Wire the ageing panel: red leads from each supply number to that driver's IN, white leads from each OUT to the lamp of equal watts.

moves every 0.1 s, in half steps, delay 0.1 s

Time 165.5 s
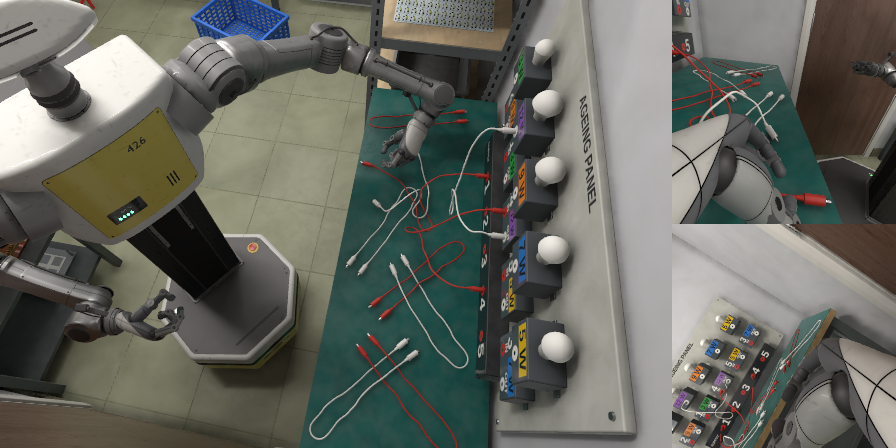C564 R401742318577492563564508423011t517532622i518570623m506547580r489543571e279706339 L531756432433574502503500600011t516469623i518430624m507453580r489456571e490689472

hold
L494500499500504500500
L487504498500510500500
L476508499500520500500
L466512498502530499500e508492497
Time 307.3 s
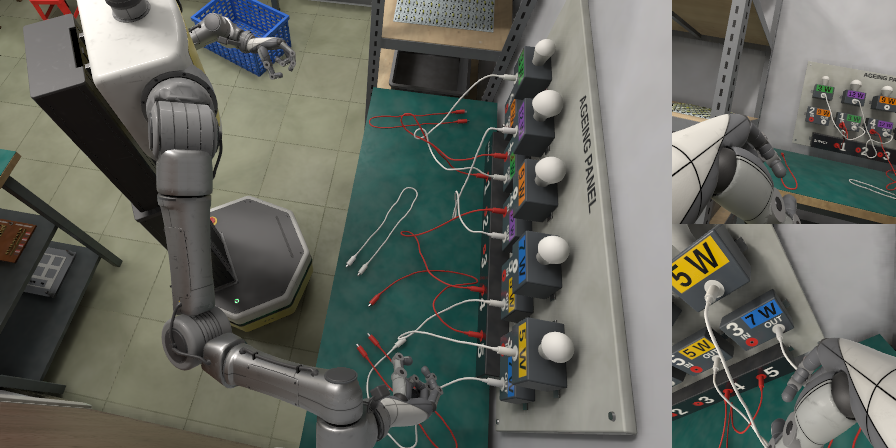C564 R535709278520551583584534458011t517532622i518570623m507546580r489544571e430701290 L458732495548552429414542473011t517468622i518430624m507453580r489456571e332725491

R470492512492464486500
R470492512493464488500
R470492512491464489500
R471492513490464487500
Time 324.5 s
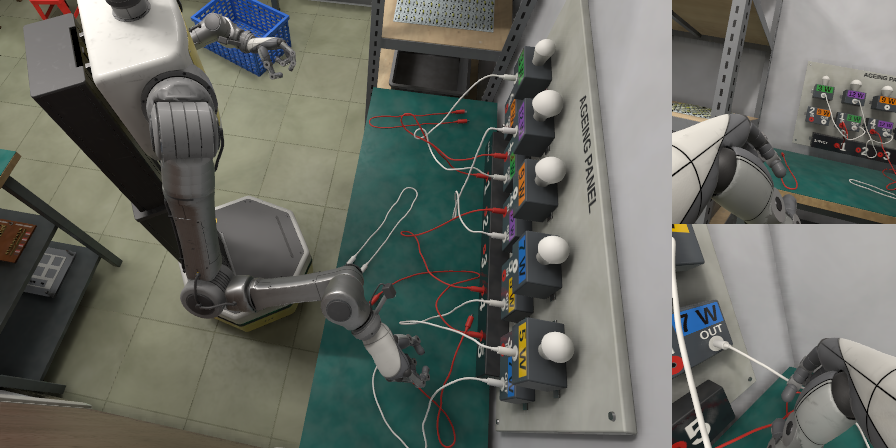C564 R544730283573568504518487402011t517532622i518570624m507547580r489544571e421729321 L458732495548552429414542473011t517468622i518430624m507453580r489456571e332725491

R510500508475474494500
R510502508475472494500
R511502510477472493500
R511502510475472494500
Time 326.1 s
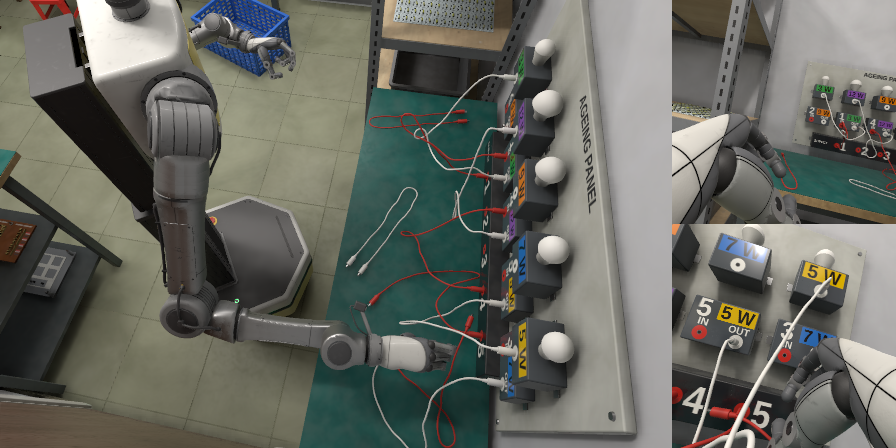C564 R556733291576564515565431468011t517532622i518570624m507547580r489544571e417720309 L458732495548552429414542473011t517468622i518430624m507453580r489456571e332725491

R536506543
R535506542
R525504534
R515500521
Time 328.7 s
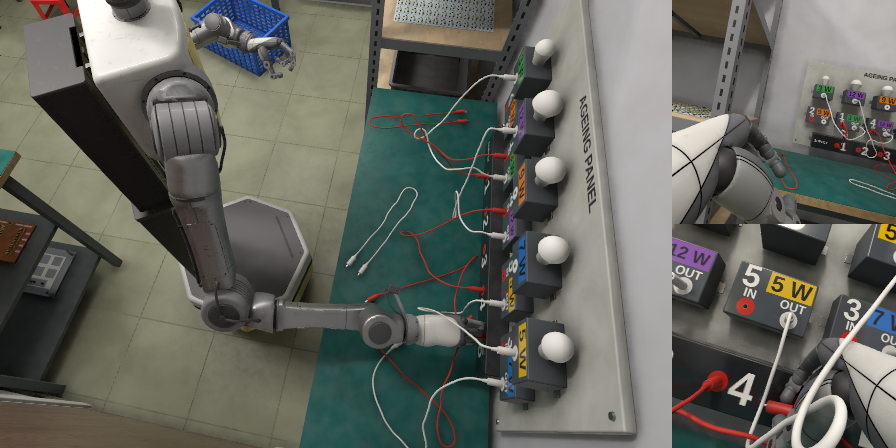C564 R575744305571569517570434473003t517537623i518565624m507547580r489544571e436724313 L458732495548552429414542473011t517468622i518430624m507453580r489456571e332725491

Rt501506500i501494500
Rt501504498i501496498
Rt501510496i502490495m500500497r500500497
Rt502515494i503485492
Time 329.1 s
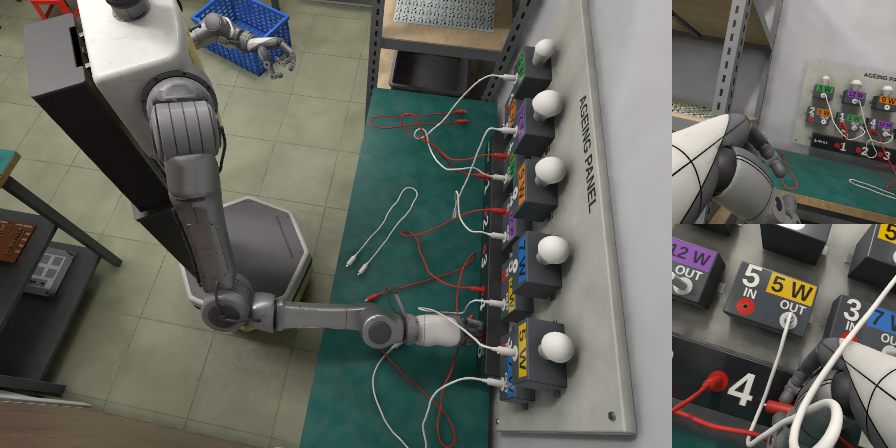C564 R575744305571569517570434473000t518539623i519563624m507547580r489544571e436724313 L458732495548552429414542473011t517468622i518430624m507453580r489456571e332725491

Rt502516495m500500496r500500497
Rt502515494m500500497r500500497
Rt501515494m500500497r500500497
Rt501515494i501485493m500500497r500500497
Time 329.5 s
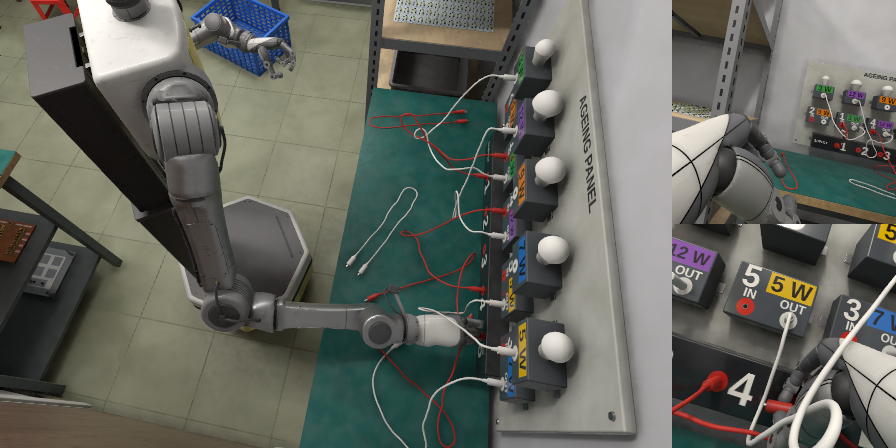C564 R575744305571568517570434473000t518540622i520563624m507547575r489544567e436724313 L458732495548552429414542473011t517468622i518430624m507453580r489456571e332725491

Rt501514495m500500497r500500497
Rt502514495m500500497r500501497
Rt502515495m500500497r500501497
Rt502515495m500500497r500501497
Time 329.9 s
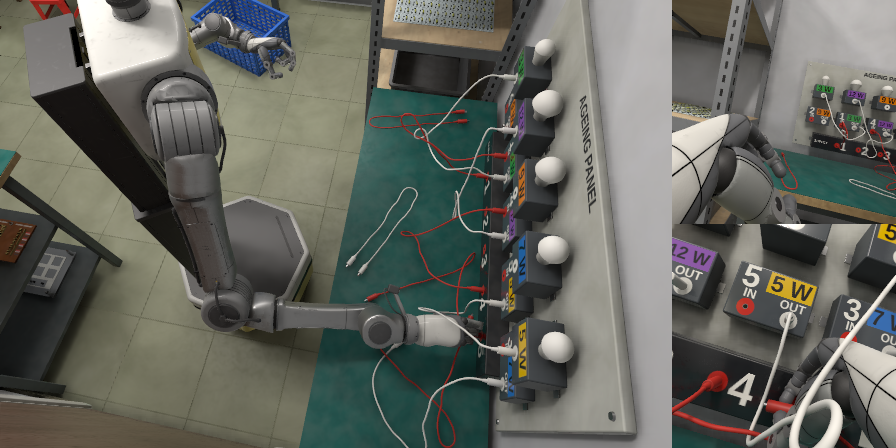C564 R575744305571568517570434473000t518540623i519563624m507547572r489544563e436724313 L458732495548552429414542473011t517468622i518430624m507453580r489456571e332725491

R495492503t502515494m500501497
R491486505t502515494r500501498
R487480510t502515494
R483474511500502500500t502515494m500501499r499501499
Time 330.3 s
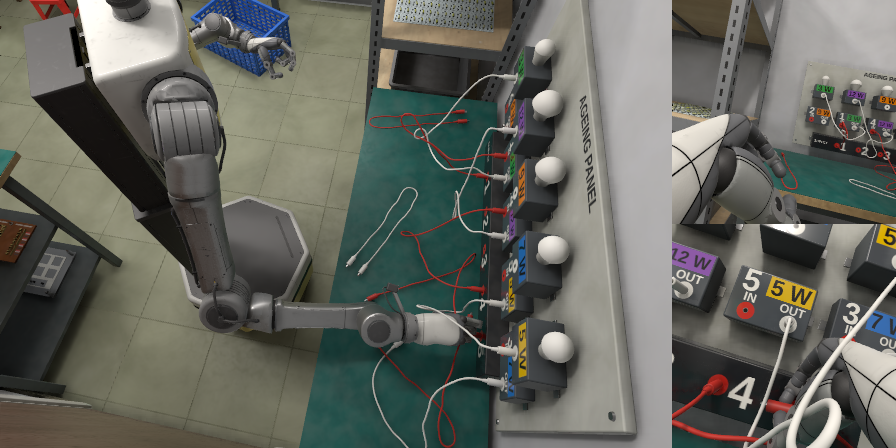C564 R573741306571568517570434473000t518540623i519563624m507548568r489546560e434723312 L458732495548552429414542473011t517468622i518430624m507453580r489456571e332725491

R481472507506506501500t502515494
R482474502511512503500t502515494e482490485
R484478493515518505500t502515494e485494491
R486482490518520506500t502515494e488498496
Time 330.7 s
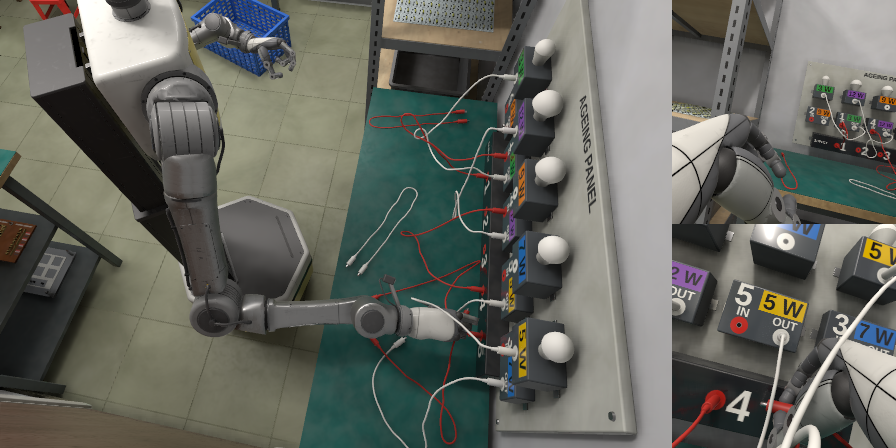C564 R570736306571569515569438462000t518540623i519563624m507549568r488546560e430722310 L458732495548552429414542473011t517468622i518430624m507453580r489456571e332725491

R485484488518522506500t502515494e490500499
R485484488518524506500t502515494e493500500
R485482488519524505500t502515494e495500503
R485482488519522505500t502515494e498502504
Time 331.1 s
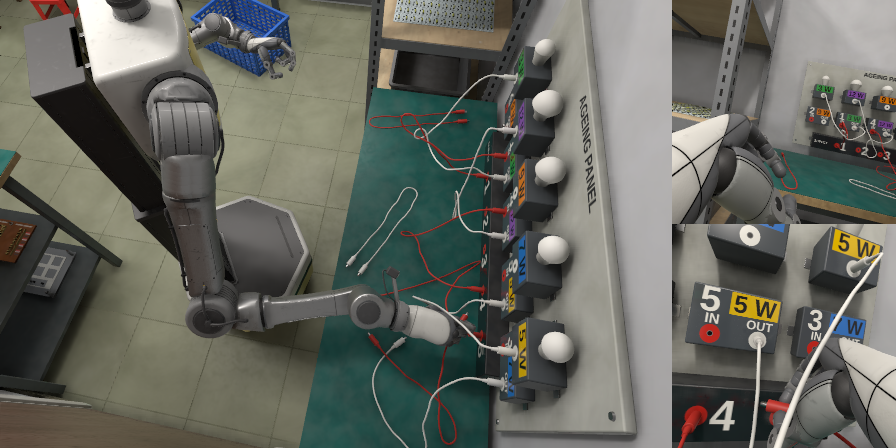C564 R567733303571570513563448442000t518540623i519563624m507549568r488546560e429722310 L458732495548552429414542473011t517468622i518430624m507453580r489456571e332725491

R485484488519522507500t502515494
R485484488519524507500t502515494
R485482488518524506500t502515494
R485482488518524506500t502515494
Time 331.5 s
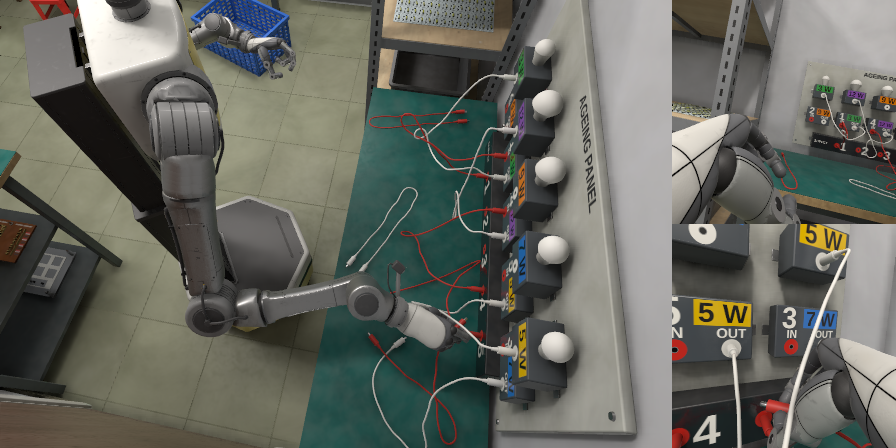C564 R564730300569571512553460425000t518540623i519563624m507549568r488546560e429722311 L458732495548552429414542473011t517468622i518430624m507453580r489456571e332725491

R485484488519524507500t502515494
R487484487519524507500t502515494
R487482487518522506500t502515494e515502502
R485482488518522506500t502515494e517500501
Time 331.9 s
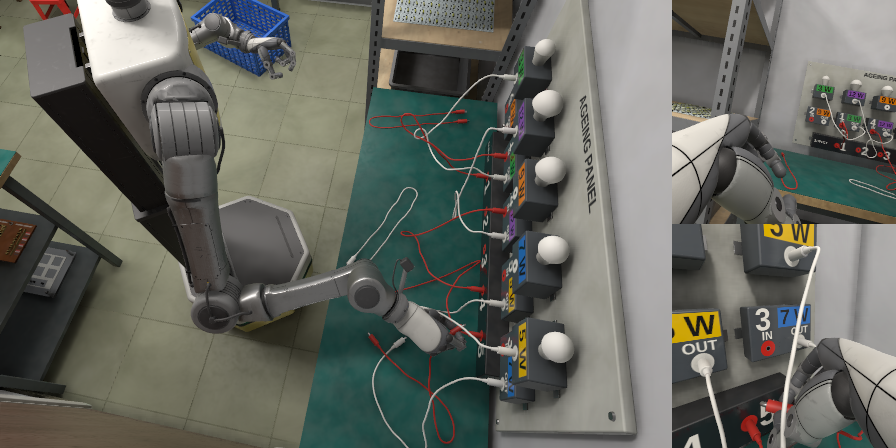C564 R561727297568572510542472414000t518540623i519563624m507549568r488546560e431724312 L458732495548552429414542473011t517468622i518430624m507453580r489456571e332725491

R484482486519524507500t502515494
R487482487520524506500t502515494
R493482488520524506500t502515494
R494480487519524507500t502515494
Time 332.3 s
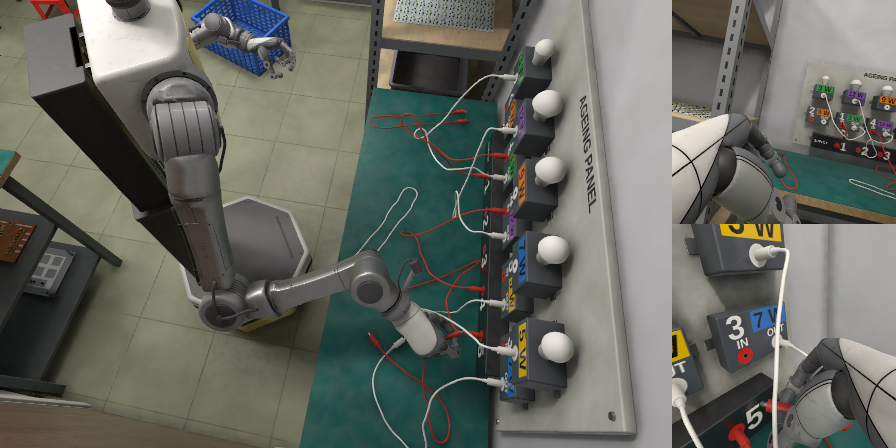C564 R559724294567574510527488404000t518540623i519563624m507549568r488546560e435724313 L458732495548552429414542473011t517468622i518430624m507453580r489456571e332725491

R500478488519522507500t502515494
R503478489518522506500t502515494
R505476490519524507500t502515494
R504476488519524507500t502515494e556490503
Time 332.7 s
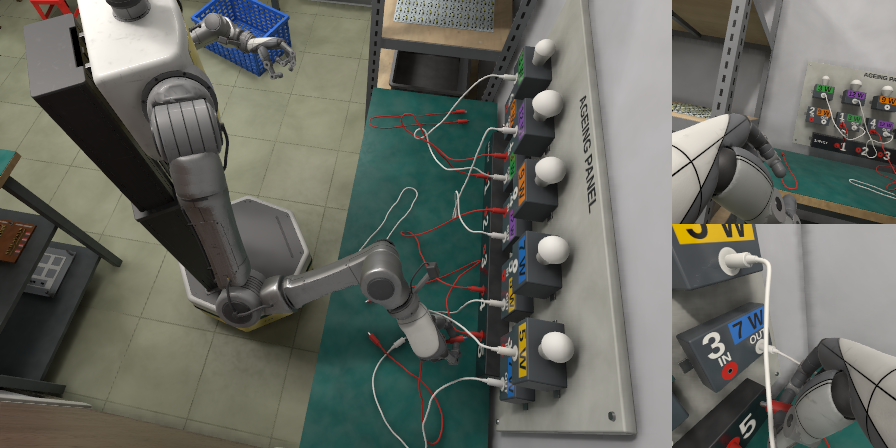C564 R559719291565576509508505400000t518540623i519563624m507549568r488546560e448725316 L458732495548552429414542473011t517468622i518430624m507453580r489456571e332725491

R504476488519524507500t502515494
R505478490518522506500t502515494
R514482492516520507500t502515494
R523490495515518505500t502515494
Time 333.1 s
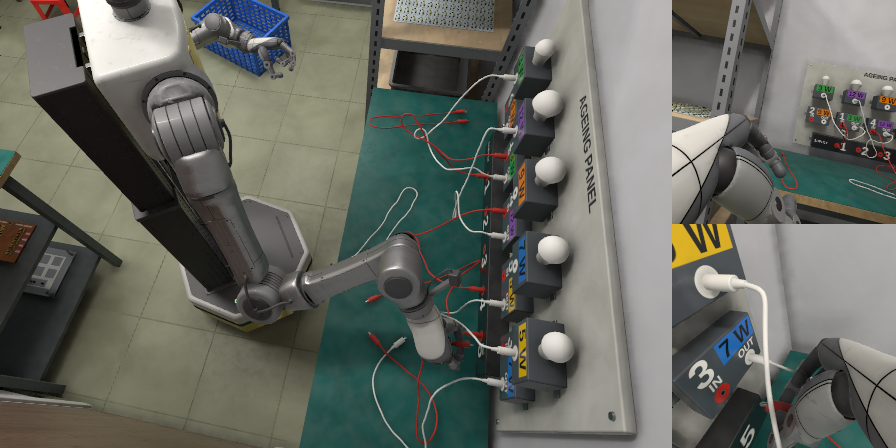C564 R561716289563577509493517402000t518540623i519563624m507549568r488546560e456723317 L458732495548552429414542473011t517468622i518430624m507453580r489456571e332725491

R537498498512516504500t502515494
R545506500508512505500t502515494
R539506502504506502500t502515494
R523504502503504501500t502515494
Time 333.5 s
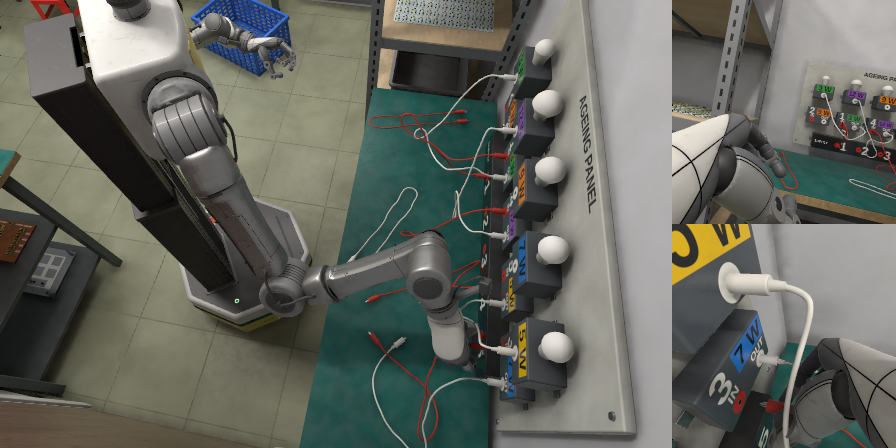C564 R569717288561579509482525405000t518540623i519563624m507549568r488546560e469720320 L458732495548552429414542473011t517468622i518430624m507453580r489456571e332725491

R508502502t502515494
R501498502t502515494
Rt502515494
Rt502515494
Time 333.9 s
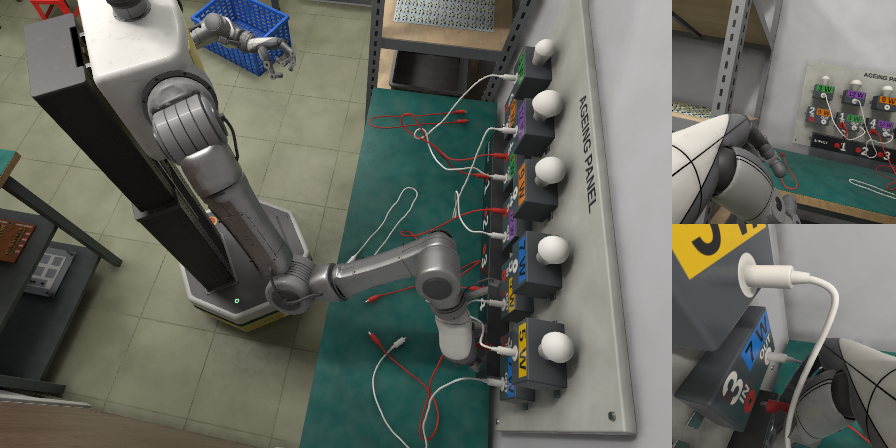C564 R572717288561579509481526405000t518540623i519563624m507549568r488546560e473719322 L458732495548552429414542473011t517468622i518430624m507453580r489456571e332725490

Rt502515494
R500498500t502515494
R504498500499500503500t502515494
R507498500t502515494e510490494
R509496499501502502500t502515494
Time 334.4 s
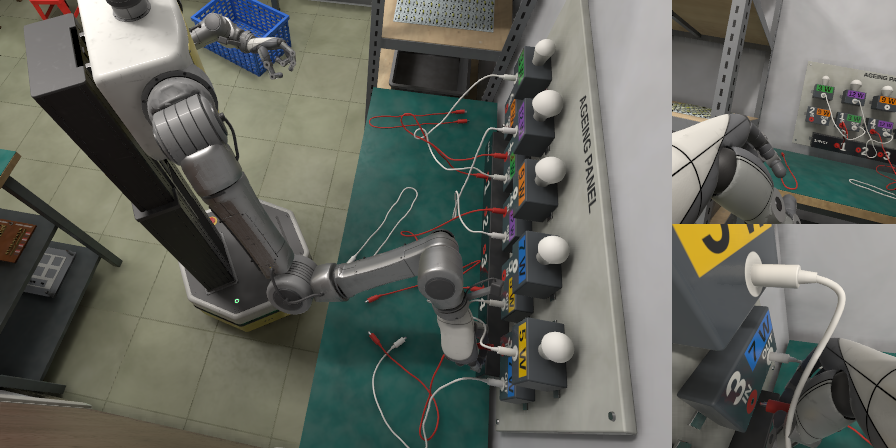C564 R573718288560579509480525405000t518540623i519563624m507549568r488546560e474718321 L458732495548552429414542473011t517468622i518430624m507453580r489456571e332725490

R508496497t502515494
R507496500t502515494
R506498501t502515494
R504498500t502515494
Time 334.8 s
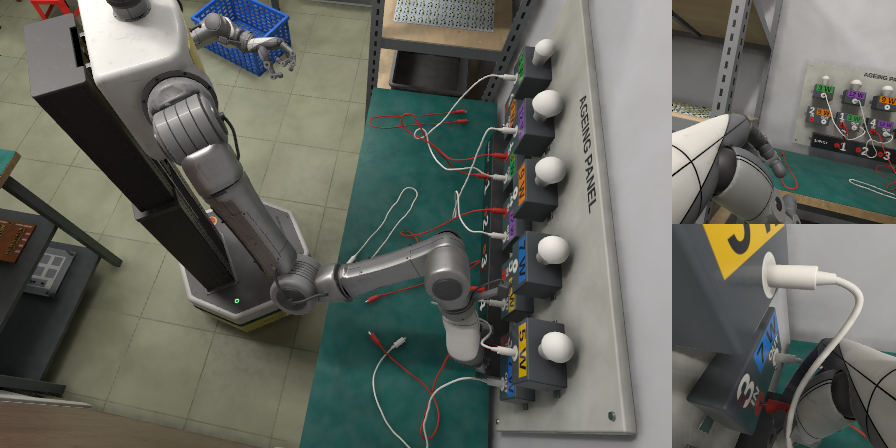C564 R575717288560579509479526406000t518540623i519563624m507549568r488546560e475717321 L458732495548552429414542473011t517468622i518430624m507453580r489456571e332725490

Rt502515495
Rt502515495
Rt502515495
Rt502515494
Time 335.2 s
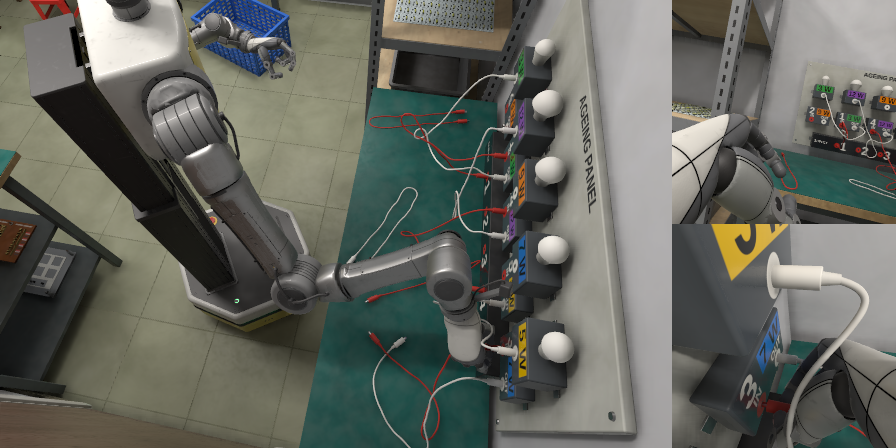C564 R575717287560579509479526406000t518540623i519563625m507549568r488546560e476717321 L458732495548552429414542473011t517468622i518430624m507453580r489456571e332725490

Rt502516493i503484491
Rt502517493i504483491
Rt502517493
Rt502517493
R503496505t502516493
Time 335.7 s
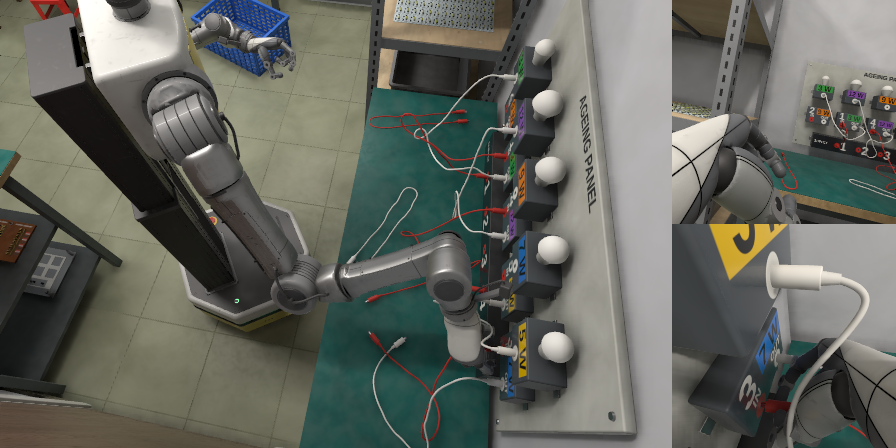C564 R575718287560580508479526406000t518542622i531561624m507549568r488546560e476717321 L458732494548552429414542473011t517468622i518430624m507453580r489456571e332725491

R507494507t501516493i490487492
R510496505t501516493
R515498502t501515493i493485492
R513500499t502516493i502483491
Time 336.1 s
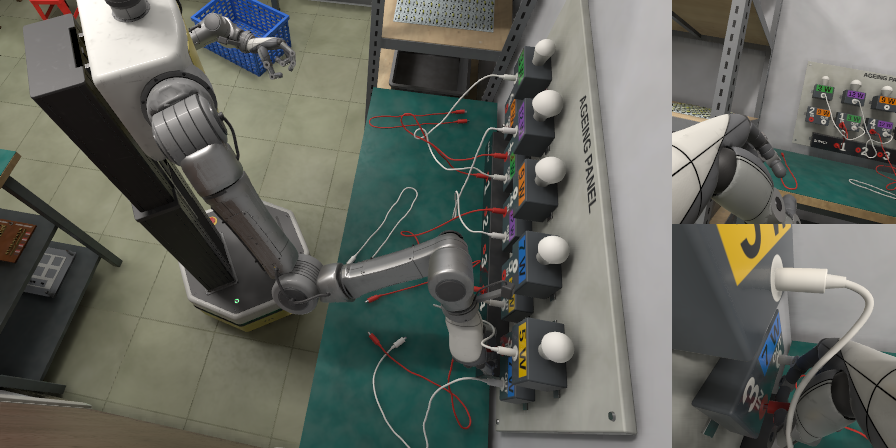C564 R576717287560579509479526406000t518542622i520563624m507549568r488546560e477716321 L458732495548552429414542473011t517468622i518430624m507453580r489456571e332725491

R513500499t502516493
R515500498t502516493
Rt501516493
Rt502517493i494486493
